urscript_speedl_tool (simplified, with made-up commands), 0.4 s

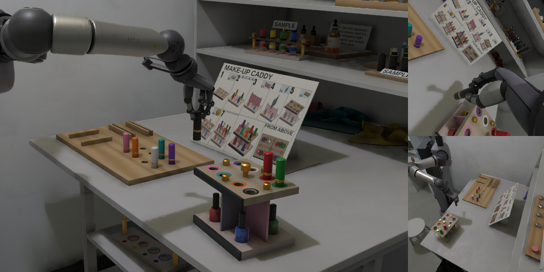R -10 329 1238, 0 100 1, 75 0 66, 12, tips 13 27 104, 20 51 105, 5 52 105, -8 36 47. Base. Camera 1327, 1 30 96, 100 -2 0

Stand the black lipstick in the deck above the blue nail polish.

speedl(in_tool([-0.230, -0.040, -0.023, 0.01, 0.00, 0.62]), a=5)
rq_move(254)
set_thumb([0.000, 0.000, 0.000])
set_index([0.000, 0.000, 0.000])
set_middle([0.000, 0.000, 0.000])
set_ring([0.000, 0.000, 0.000])
set_base([0.000, 0.000, 0.000])
